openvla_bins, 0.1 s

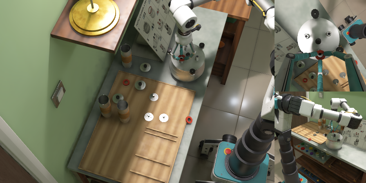R 217 -171 1868, 5 47 88, 5 88 -47, 22, tips 0 -17 199, 16 10 199, -16 9 199. Base. Camera 1747, -4 -47 -88

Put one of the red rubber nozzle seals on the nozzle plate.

128 128 128 128 128 128 11 128 128 128 128 128 128 128 128 128 128 128 128
